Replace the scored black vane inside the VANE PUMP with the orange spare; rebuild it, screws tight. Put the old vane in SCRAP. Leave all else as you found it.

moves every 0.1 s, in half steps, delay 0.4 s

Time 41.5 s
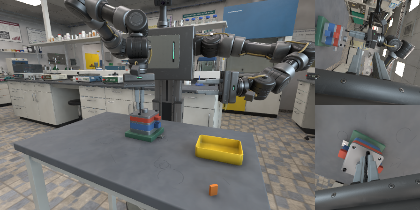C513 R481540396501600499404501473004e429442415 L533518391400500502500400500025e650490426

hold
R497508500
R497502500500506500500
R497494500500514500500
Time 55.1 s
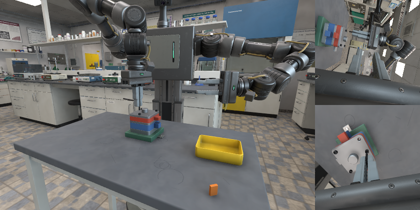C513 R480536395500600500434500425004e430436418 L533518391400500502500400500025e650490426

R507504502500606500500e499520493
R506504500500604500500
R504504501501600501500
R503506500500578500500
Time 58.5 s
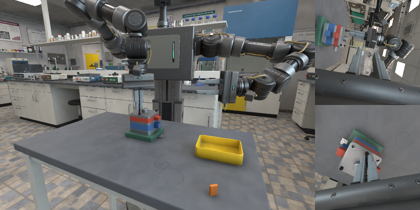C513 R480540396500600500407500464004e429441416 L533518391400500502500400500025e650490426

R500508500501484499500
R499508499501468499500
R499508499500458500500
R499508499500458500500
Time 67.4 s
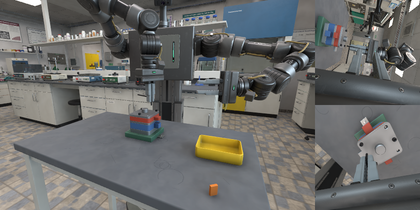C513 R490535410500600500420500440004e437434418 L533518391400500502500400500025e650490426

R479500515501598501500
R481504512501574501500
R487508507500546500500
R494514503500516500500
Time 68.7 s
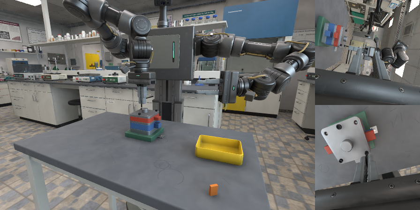C513 R482539416500600500414500551004e427441416 L533518391400500502500400500025e650490426

R500506500500498500500
R499504501500484500500
R499504501500470500500
R497502500500460500500
R497500500500460500500
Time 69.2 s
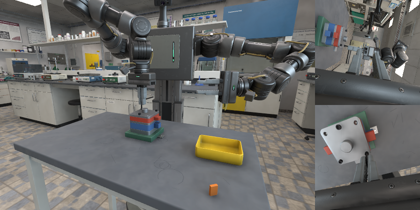C513 R482540416500600500414500551004e428441416 L533518391400500502500400500025e650490426

R497498500500460500500
R497498500500460500500
R497498500500458500500
R497498500500458500500
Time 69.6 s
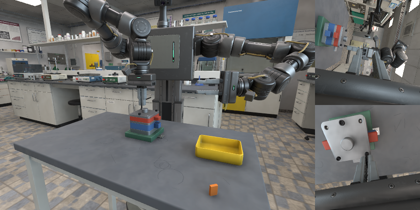C513 R481541416500600500406500535004e428442416 L533518391400500502500400500025e650490426

R497498500499460499500e504490504
R497498500499460499500
R497498500500460500500
R499500499500460500500
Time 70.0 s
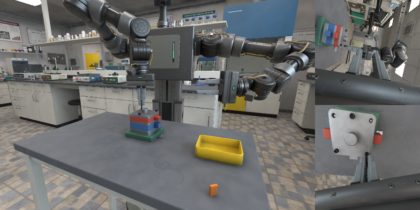C513 R481541416500600501401500510004e427441416 L533518391400500502500400500025e650490426

R499502499499460501500
R499502499499462501500
R499502499500476500500
hold
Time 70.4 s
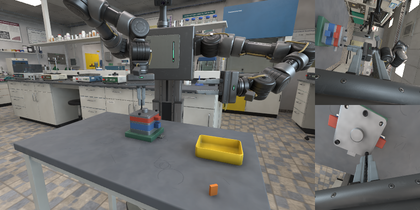C513 R480541416500600500403501477004e427440416 L533518391400500502500400500025e650490426

hold
hold
R499502499500484500500
R499502499500468500500
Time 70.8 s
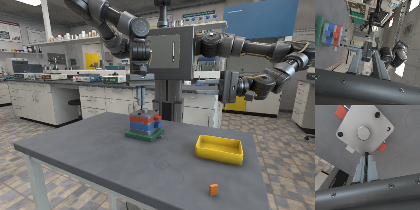C513 R480541416500600500411500455004e428439416 L533518391400500502500400500025e650490426

R499502499500460500500
R499502499500460500500
R499502499500460500500
R499502499500458500500e503492503
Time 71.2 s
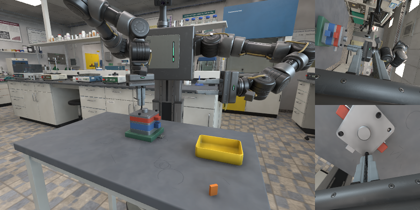C513 R480541416500600500413500450004e427439416 L533518391400500502500400500025e650490426

R500502497500458500500
R500502497500460500500
R500502497499460499500
R500502497499458499500
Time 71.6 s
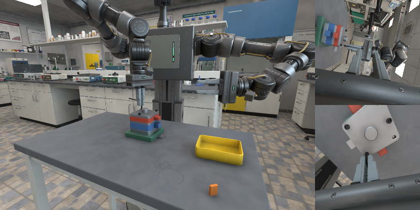C513 R480541415500600500431500428004e427439417 L533518391400500502500400500025e650490426

R500502497500458500500
R500502497500458500500
R500502497500460500500
R500502497500462500500
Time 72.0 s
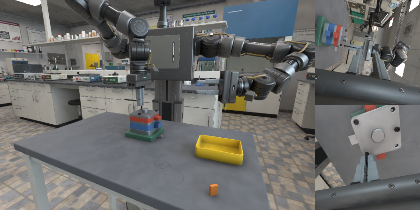C513 R479541415500600500454500411004e428438417 L533518391400500502500400500025e650490426

R501502499500476500500
hold
hold
R500486500
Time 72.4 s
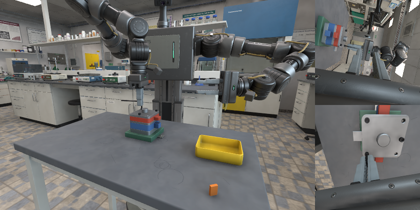C513 R479541415500600500482500402004e428437417 L533518391400500502500400500025e650490426

R501472499e497472511
R503460492499514499500
R504458482500534500500
R506462463500566500500
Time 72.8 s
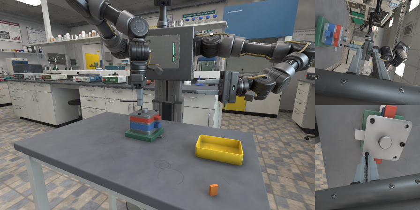C513 R479541414500600500493500400004e428437417 L533518391400500502500400500025e650490426

R509470446500594500500 L497500500
R511474437500610500500 L483500503
R512474435500614500500 L462500507e488514479
R512472435500614500500 L429500516e469534460
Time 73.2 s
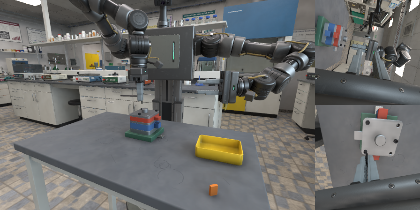C513 R480534413500600500482500402004e428431420 L533518391400500502500400500025e650490426

R511472439500610500500 L399498523e451552444
R506480452499586501500 L381500527e433568434
R505486468499558501500 L374500528e419572431
R503494486500528500500 L377500528e410570434
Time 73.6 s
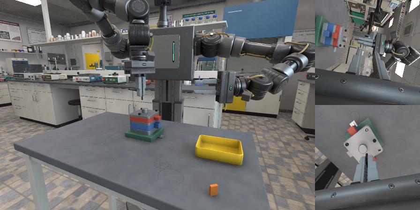C513 R482528402500600501427500431004e429432419 L531518391400500502500400500025e649491424

R501496496 L385498525
L412500519
L445498509
L473500504
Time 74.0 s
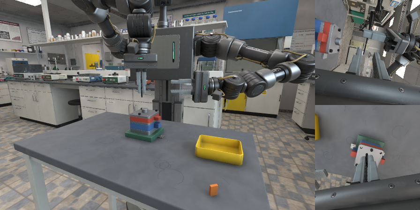C513 R484523390500600500400500497004e432434418 L507519396400500502500400500025e636504412

hold
hold
R500500500
L497500500
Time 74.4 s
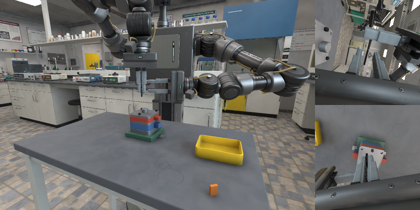C513 R484523390500600501400500501004e432434418 L488518400400500502500400500025e621514402

L492500500
L489498500
L486498500
L486498500
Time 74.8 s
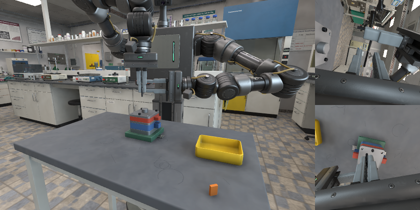C513 R484523390500600501400500501004e432434418 L487518400400500502500400500025e620515402

L490500501
hold
hold
L500500500499500501476
